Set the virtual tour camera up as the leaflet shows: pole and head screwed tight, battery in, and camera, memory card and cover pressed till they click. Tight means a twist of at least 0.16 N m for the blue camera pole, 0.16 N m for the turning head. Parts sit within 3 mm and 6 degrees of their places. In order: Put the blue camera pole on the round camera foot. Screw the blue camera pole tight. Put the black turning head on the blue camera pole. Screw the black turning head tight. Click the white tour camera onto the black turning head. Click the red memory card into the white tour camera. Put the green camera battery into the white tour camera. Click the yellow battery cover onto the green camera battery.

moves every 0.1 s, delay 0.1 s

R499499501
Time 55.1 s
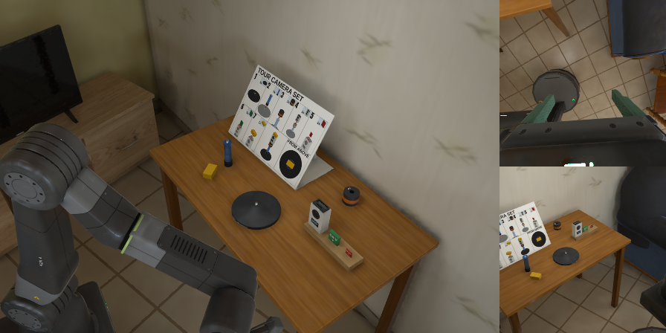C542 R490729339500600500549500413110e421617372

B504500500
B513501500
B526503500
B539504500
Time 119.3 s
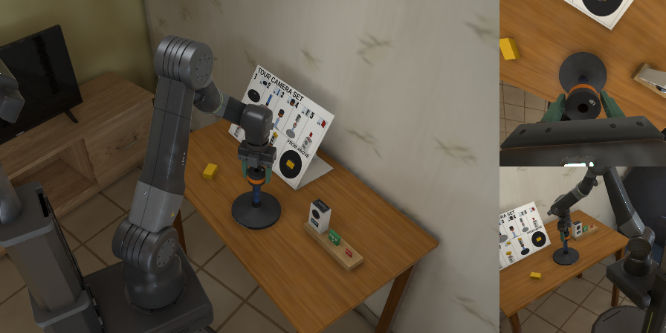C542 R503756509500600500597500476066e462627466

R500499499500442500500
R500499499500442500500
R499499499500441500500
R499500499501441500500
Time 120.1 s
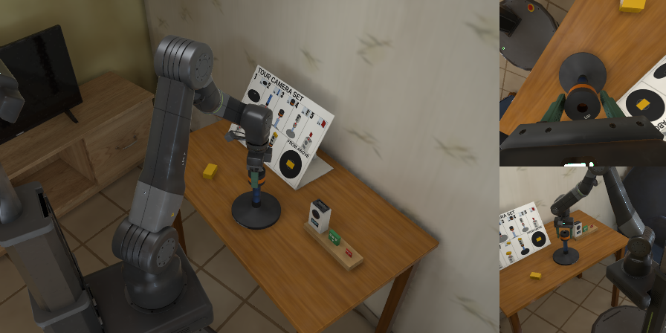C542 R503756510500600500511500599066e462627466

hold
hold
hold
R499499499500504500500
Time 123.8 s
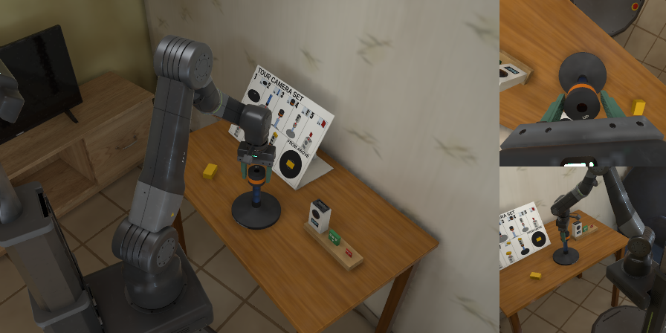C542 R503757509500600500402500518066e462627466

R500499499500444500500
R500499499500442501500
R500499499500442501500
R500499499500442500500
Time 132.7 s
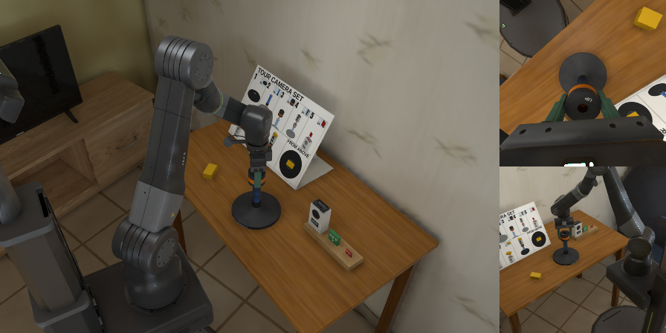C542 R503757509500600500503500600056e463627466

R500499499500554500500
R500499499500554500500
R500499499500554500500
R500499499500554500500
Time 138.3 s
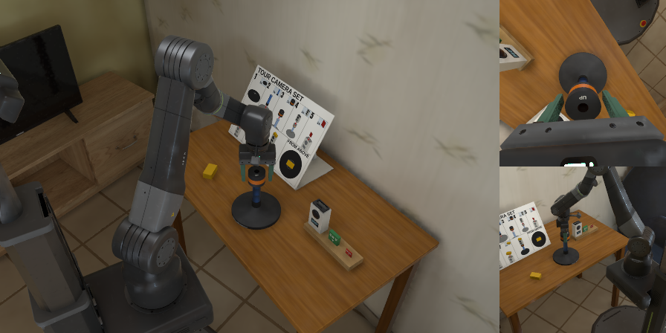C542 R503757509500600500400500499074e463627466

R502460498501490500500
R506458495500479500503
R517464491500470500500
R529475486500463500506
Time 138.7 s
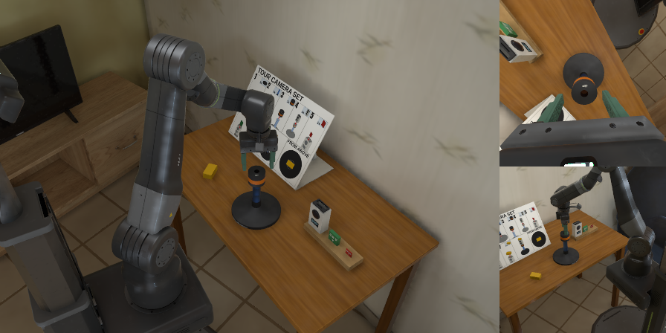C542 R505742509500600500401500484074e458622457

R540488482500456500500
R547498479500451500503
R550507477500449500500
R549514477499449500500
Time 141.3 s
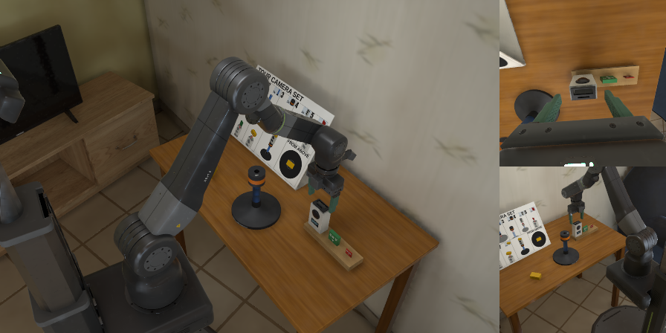C542 R553762488500600500559500419083e493639461

R500522499
R499513499
R499506499
R499502499
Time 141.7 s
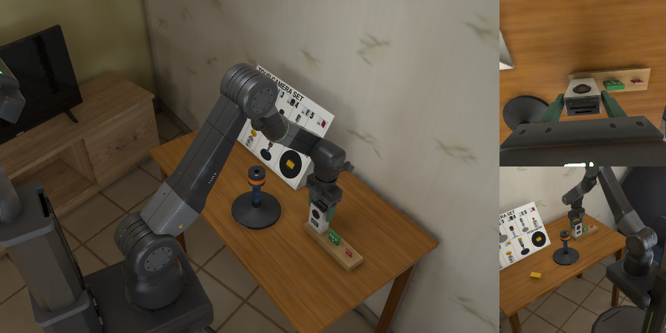C542 R553773488500600500559500419070e497644464

hold
hold
R499499500500501500460
R499499500500501500460
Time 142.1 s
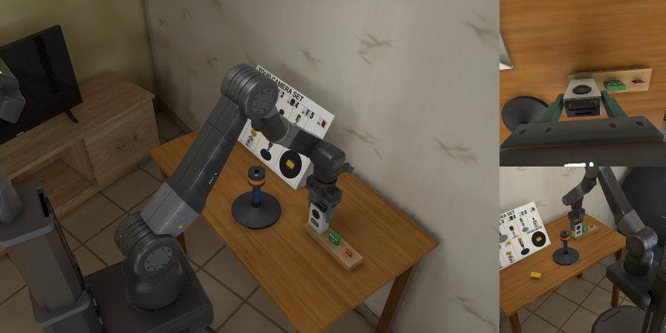C542 R553773488500600500559500419070e497644464

R500499499500500500460
R500499499
R499500499501500500460
R499500500500500500490
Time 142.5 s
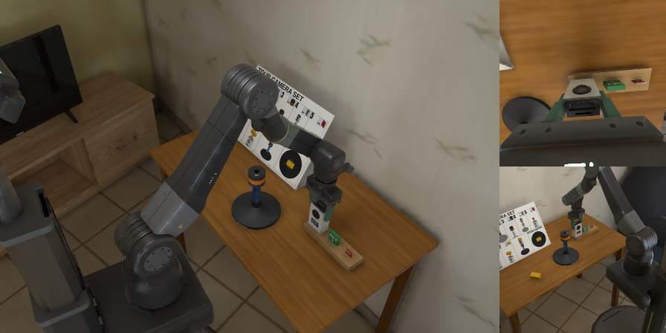C542 R553773488500600500558500419057e498644464

R499500500500500500490
R499500500500500500490
hold
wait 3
R499484499
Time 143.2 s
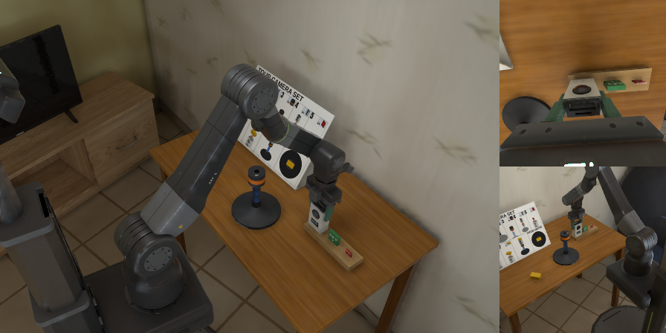C542 R553773488500600500558500419058e497644464

R499467499
R496451501501498499500
R492444503501497500500
R485442506500497500500
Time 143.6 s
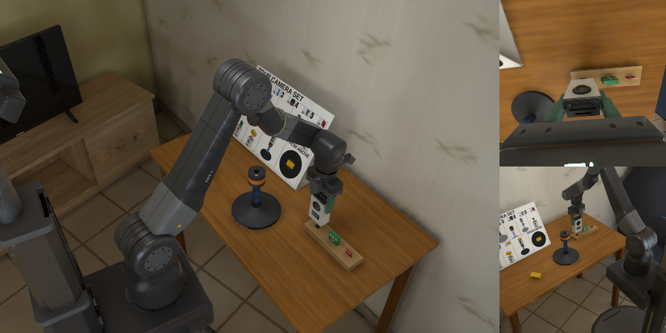C542 R553761488500600500559500419058e492638460

R478445509500496500500
R469450513500496500500
R463455516500496500500
R457462518500496500500
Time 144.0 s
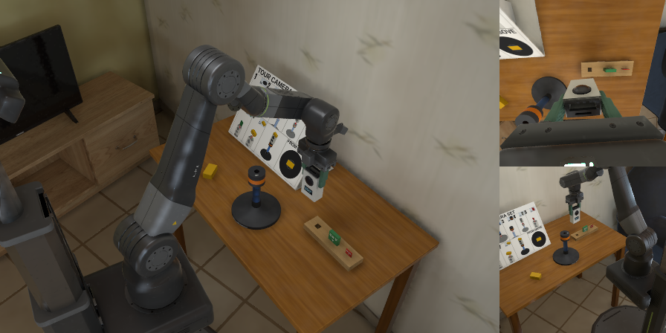C542 R543737492500600500563500423058e477626453

R453468520500496501500
R450475521500497501500
R448482522500497500500
R449491522500496500500
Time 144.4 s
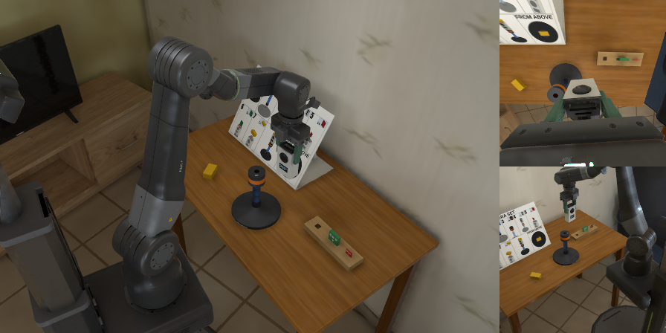C542 R523723501500600500567500426058e461619448

R453501520500496501500
R469511513
R485516506
R495512501
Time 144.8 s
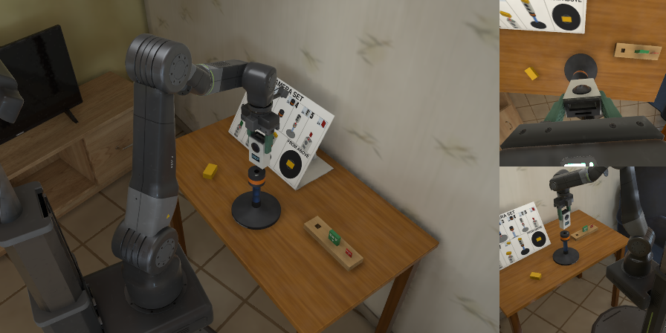C542 R504723509500600500571500429058e453617447

R499505500
hold
hold
hold
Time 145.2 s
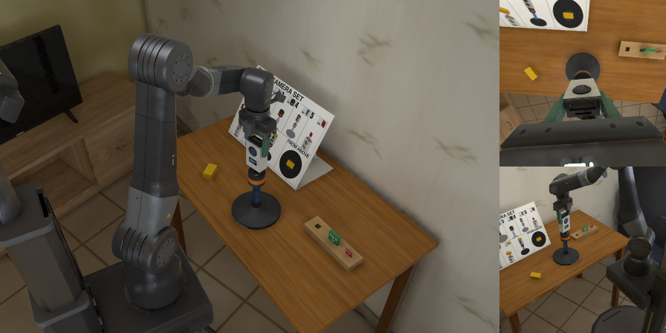C542 R503727509500600500571500429058e454618449

R499502499500499500500
R499505499
R500506499
R500505499
R500504499
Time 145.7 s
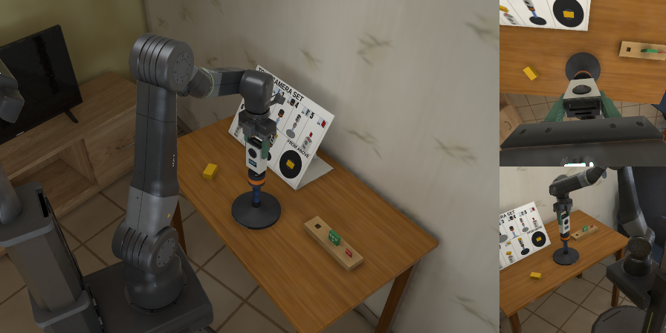C542 R503729509500600500571500430058e454618450

R499502499
hold
hold
hold
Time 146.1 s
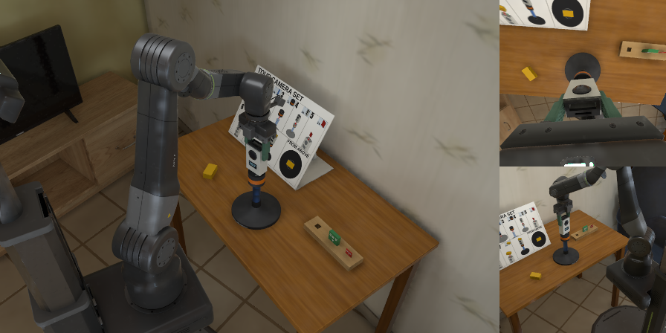C542 R503730509500600500571500430058e455619451

R500503499
R500507499
R499507499
R499506499
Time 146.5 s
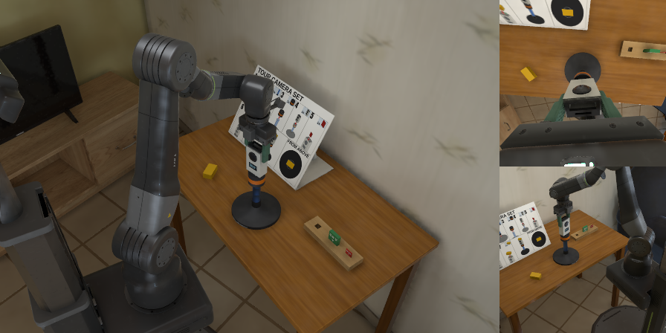C542 R503732509500600500571500430058e455619452

R499507499
R499509499
hold
hold
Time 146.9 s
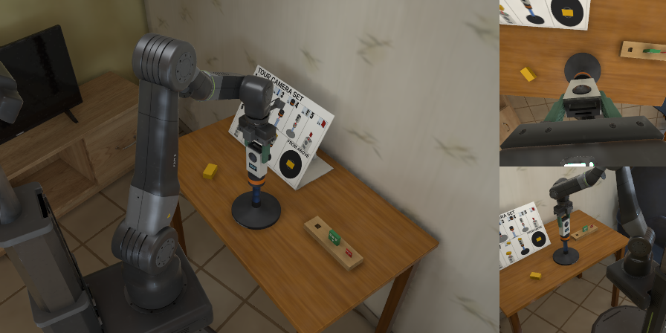C542 R503732509500600500572500430058e455619452

R499505499
R499502499
R499499499
R499497499
hold
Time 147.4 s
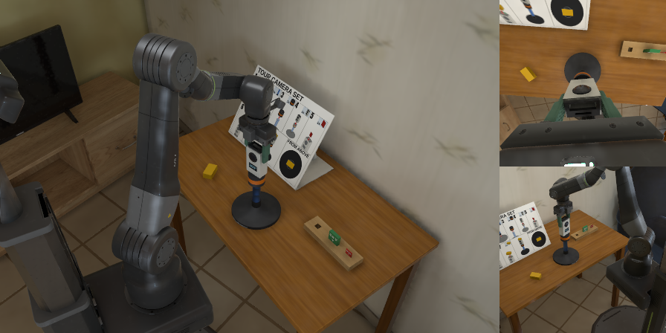C542 R503732509500600500572500430058e455619452

hold
R499498499501500500518
R499499499
hold
hold
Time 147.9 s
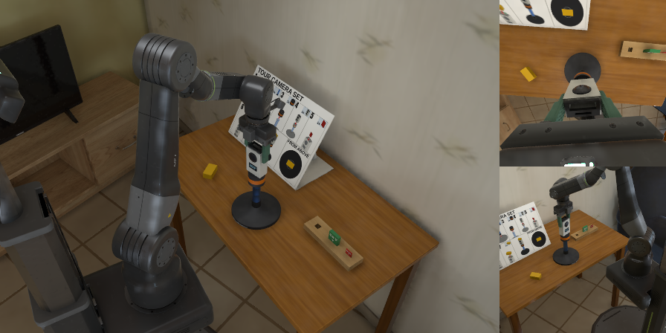C542 R503732509500600500572500430058e455619452

hold
hold
hold
hold
hold
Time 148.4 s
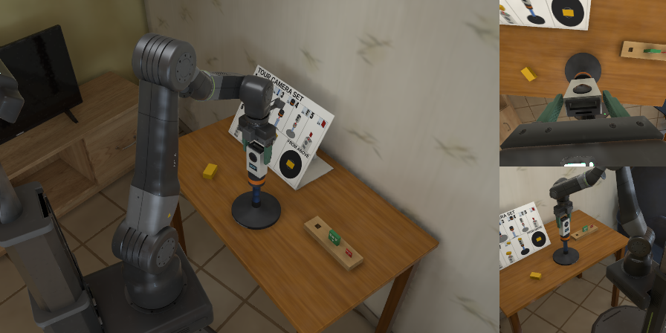C542 R503732509500600500572500430076e455619452

hold
R500483499
R500466498500501500496
R503459496500505500500
R509462492500510500490
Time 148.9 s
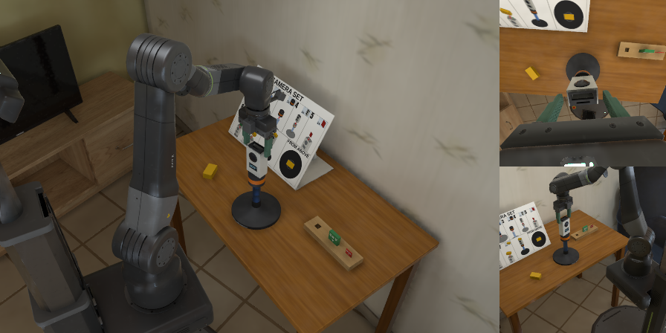C542 R503723509500600500570500429076e453617448

R522475483500515500500
R535490474500520500482
R544505468499523500500
R547515466499525500492
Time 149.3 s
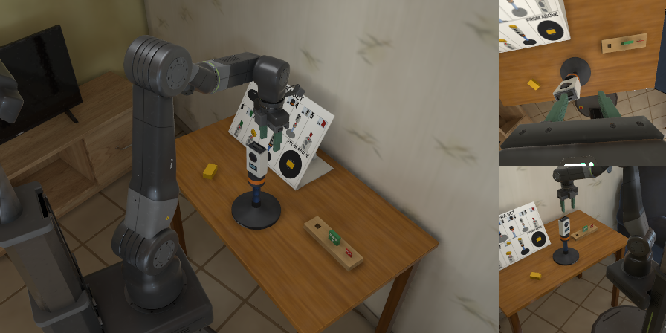C542 R515714501500600501550500413057e454616442

R547522466500526500500
R546525466500526499492
R544529467500526499500
R543532468500526499492
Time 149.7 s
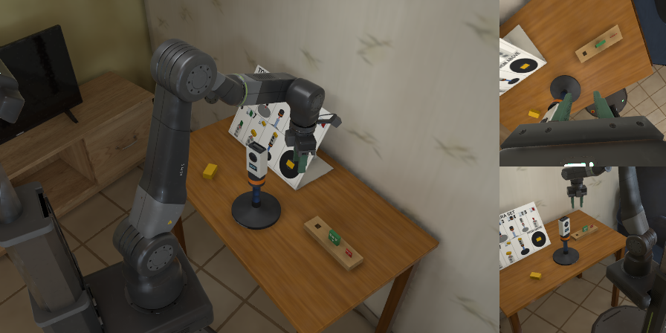C542 R536724486500600500513500401041e465619444

R542535469500526500500
R540537470500526500495
R538539472499526499500
R536541473499526499500
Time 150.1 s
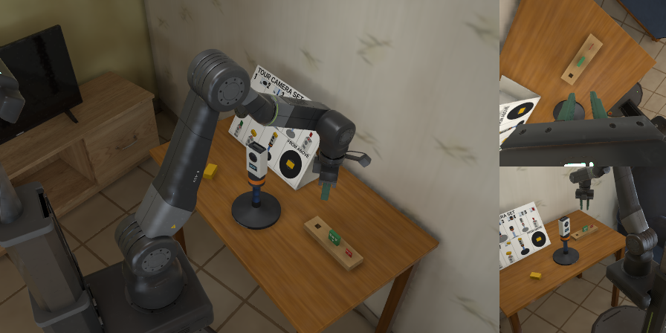C542 R554740473499600500473500404028e482626446

R533545475500526499500
R531549477500525499500
R526552481500525499500
R521554485500525499500
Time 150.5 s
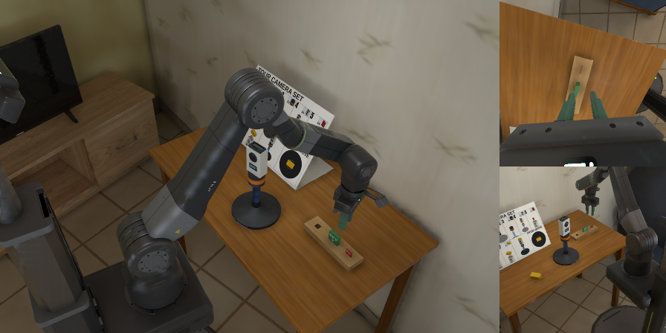C542 R569760463499600500438499421028e500638448

R512548491500520499500
R505538496500514499500
R501522499500508499500
R500508500
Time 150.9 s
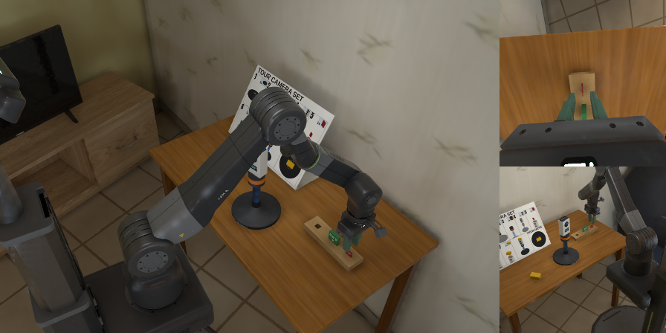C542 R574780459499600500419499441028e513650450

hold
hold
hold
R499507500
R499513500500500500486
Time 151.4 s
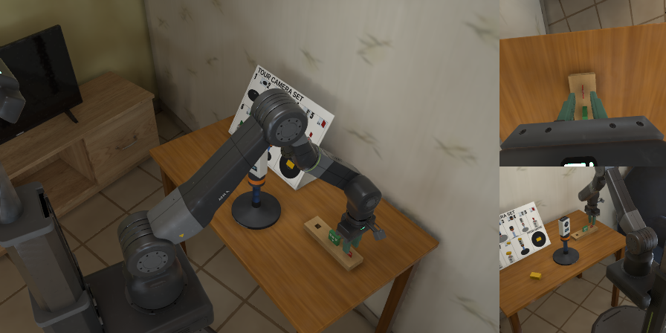C542 R574781459500600500419500442028e514652450

R499512500
R499507500
R499503500
R499501500
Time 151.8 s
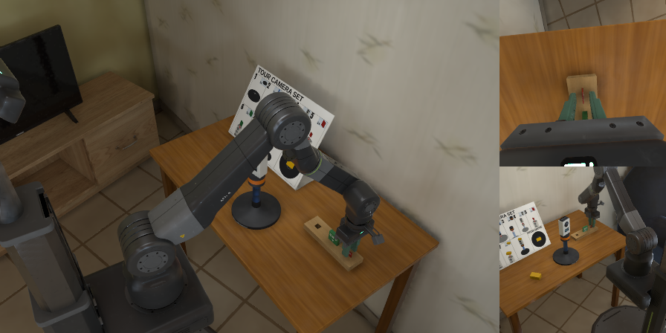C542 R574786459500600500419500442014e516655451

R499500500500500500486
hold
hold
hold
R499484499
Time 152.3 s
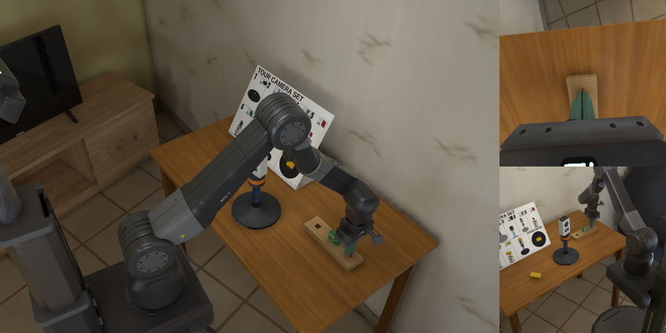C542 R574786459500600500419500442001e516655451

R499467500
R495453502500499499500
R490447506500498500500
R483445511500497500500
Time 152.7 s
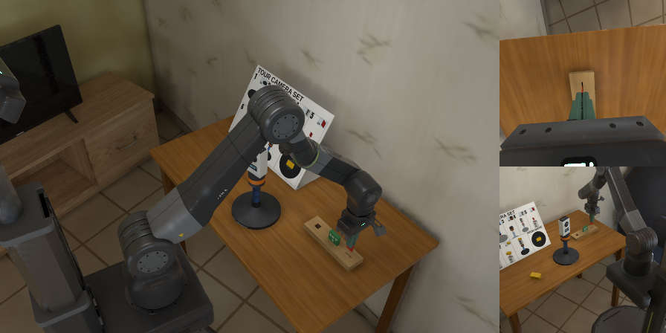C542 R573774460500600500419500441001e510647449

R477448515500497500500
R472452519500497500500
R469455522
R465459523500498501500
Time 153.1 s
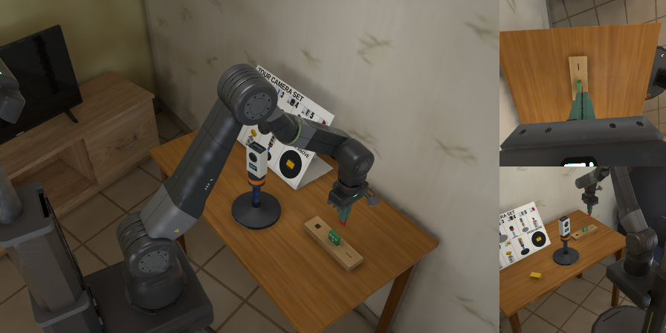C542 R564751466501600500422501438001e494633447

R463461524500497501500
R461464526500497501500
R460466527500498500500
R459468527500498500500
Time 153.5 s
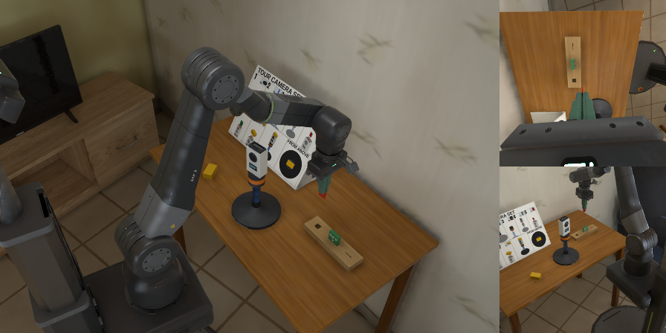C542 R548733477500600500424500435001e477623445

R458469528500497501500
R457472529500497501500
R456474530
R456477530501498500500
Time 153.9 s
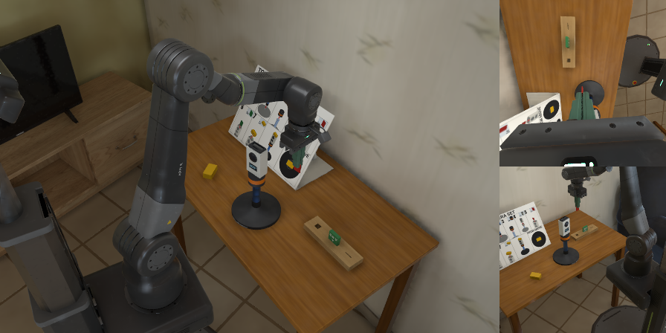C542 R530720489500600500427500432001e462618443

R455480530501497500500
R456485530500497501500
R459491528500498501500
R473502519
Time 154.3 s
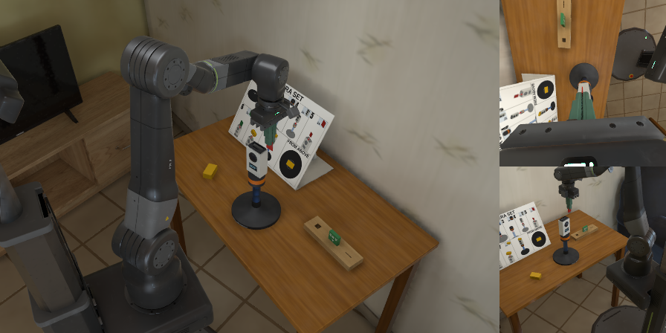C542 R510711502501600500429500429001e452615441

R486511509501499501500
R495510503
hold
R500501499500500500500
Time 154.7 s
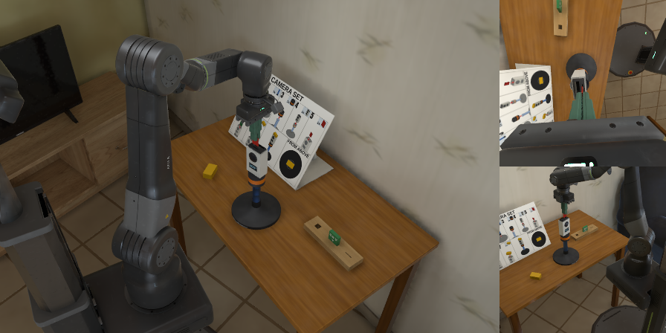C542 R502714508500600500430500428001e450615442

R500500499
hold
hold
R500503499
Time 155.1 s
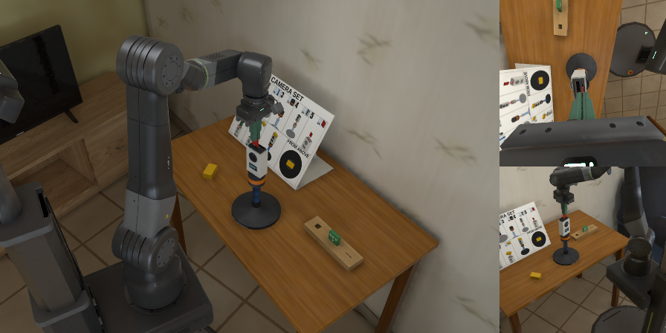C542 R502714508500600500430500428001e450615442

R500506499
R500506499
R500504500
R500503500
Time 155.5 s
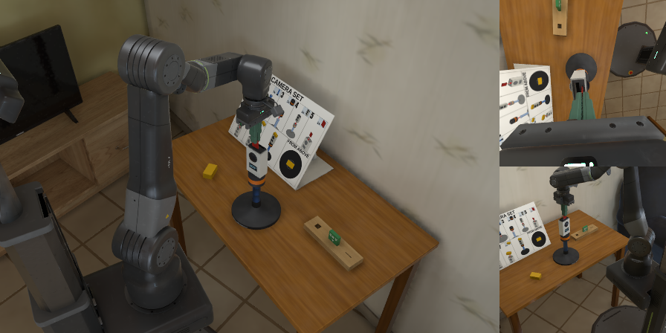C542 R502716508500600500430500428001e450616443

R499503499
hold
hold
hold
R500504499
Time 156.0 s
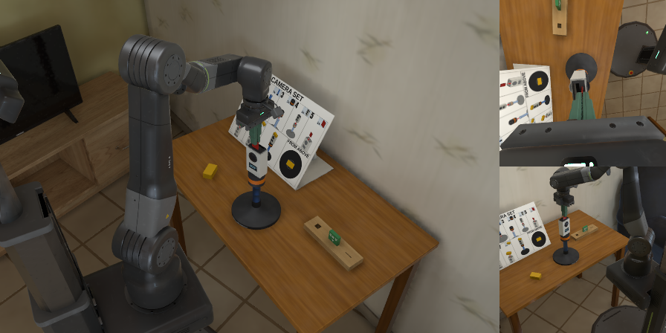C542 R502718508500600500430500428001e451616444

R500508499
R499509499
R499509499
R499507499
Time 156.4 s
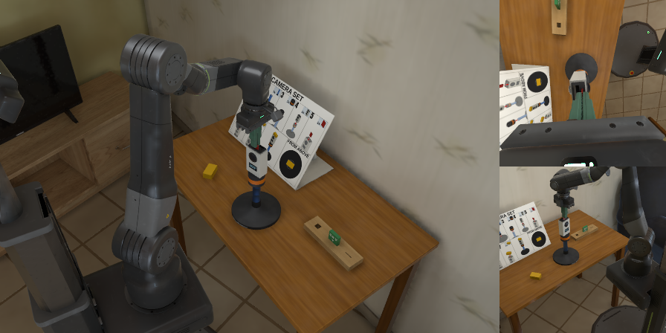C542 R502720508500600500430500428001e451616445

R500506500
R500505500
R499504499
hold
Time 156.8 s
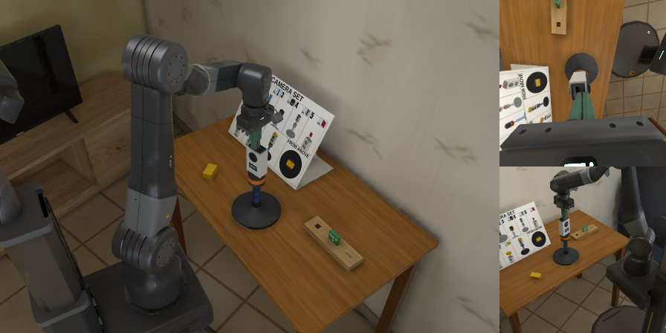C542 R502722508500600500430500428001e452616446

hold
R499502500500500500512
R499500499
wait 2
R500499500
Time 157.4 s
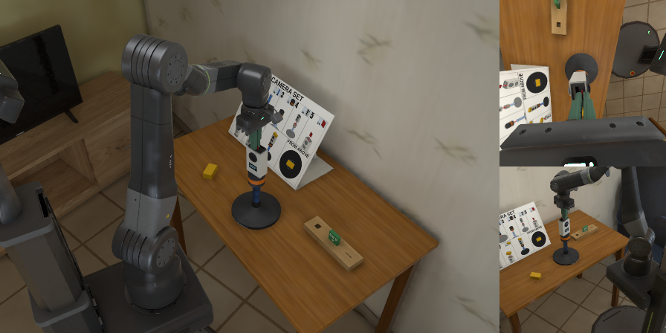C542 R502722508500600500430500428012e452616446

hold
R500499499
hold
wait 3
R501487498500499500500
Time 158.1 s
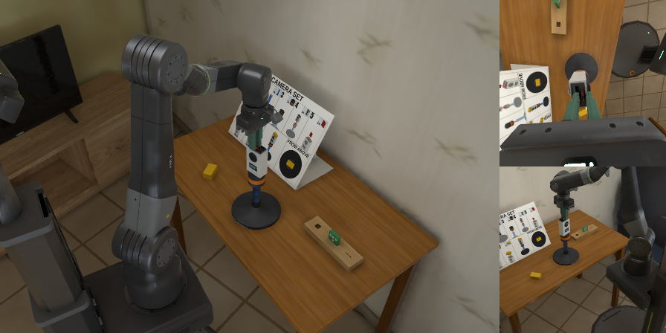C542 R502722508500600500430500428013e452616446

R504477497500497500507
R516482490500491500500
R529496482500485500517
R541509475500480500500
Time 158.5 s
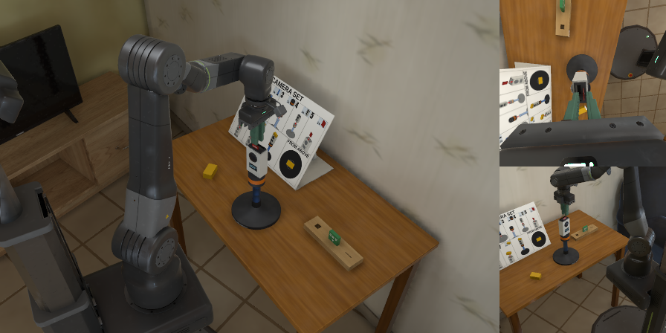C542 R505716506500600500435500424016e451616443

R548518471500477500510
R550524470500476500500
R549528471500475500510
R547532472499475499500
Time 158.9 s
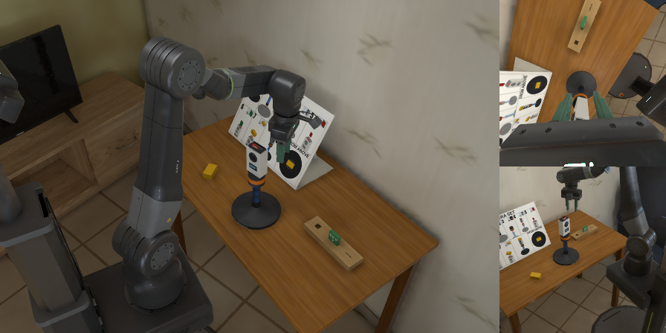C542 R525723495499600501464500407040e462618445

R546535473500475499509
R543538474500475499500
R541541475500475499500
R537545477500475499500
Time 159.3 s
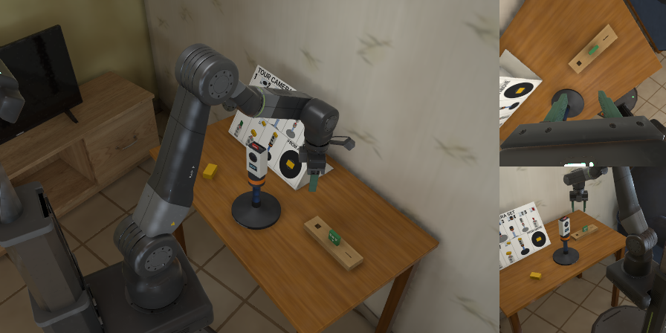C542 R545738483499600500501500400059e478625449

R534548479500475499500
R528552483500475499500
R522555487500475499500
R513549492500480499500
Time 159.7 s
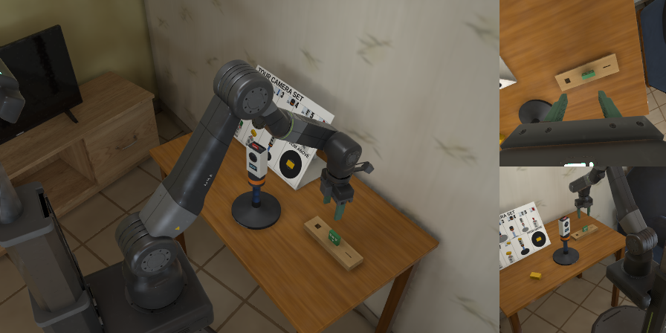C542 R561759475499600500539501408059e496637453

R505539496499486499500
R500522499500493499500
R499507500
hold
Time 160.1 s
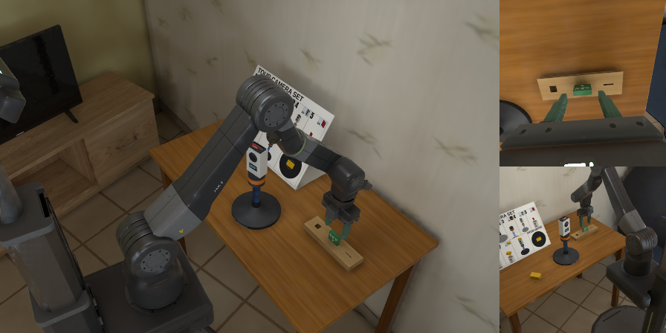C542 R564776472500600500558500419059e506647457

hold
hold
R499507500
R499514500500500500493
R499513500
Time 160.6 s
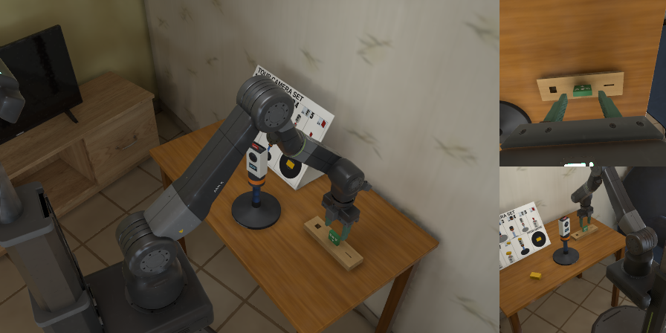C542 R564778472500600500558500419059e506648457

R500507500
R499503500
hold
hold
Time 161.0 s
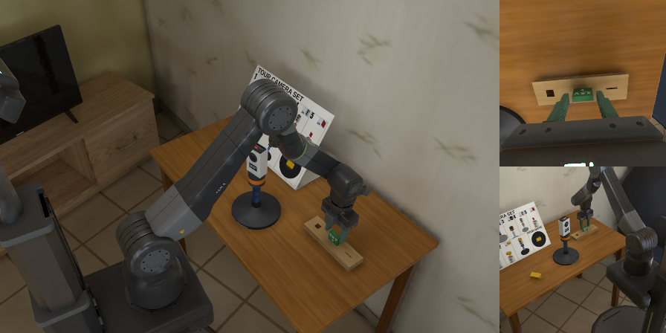C542 R564782473500600500558500419052e508650458

R500499499500500500460
R500499499500500500460
R499499500500500500490
R499499500500500500490
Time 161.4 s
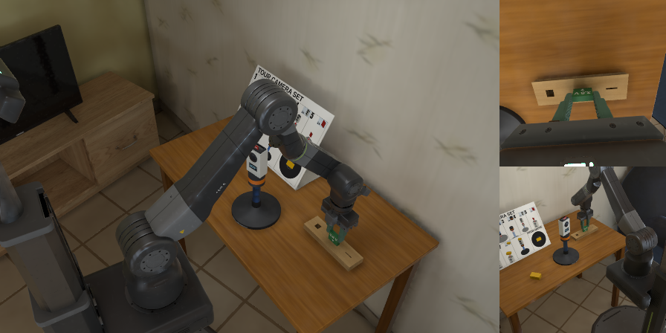C542 R564782472500600500558500419039e508651458

R499499500500500500490
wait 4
R500484499
R499467500
R495452502500498500500
